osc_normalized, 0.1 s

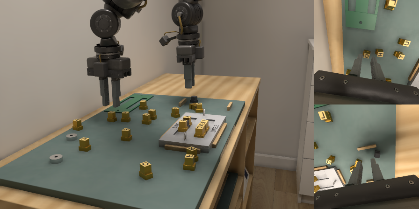R 500 -194 88, -4 0 -100, 11 -99 0, 23. L 649 25 71, 0 0 -100, -100 3 0, 23. Base. Camera 165 732 307, 42 -86 -28, -90 -43 -3

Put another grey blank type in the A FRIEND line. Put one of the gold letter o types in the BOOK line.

[0.000, -0.036, -0.010, 0.014, -0.012, 0.274, 0.58, 0.000, 0.000, 0.000, 0.000, 0.000, 0.000, 0.58, 0.000, 0.000, 0.000]
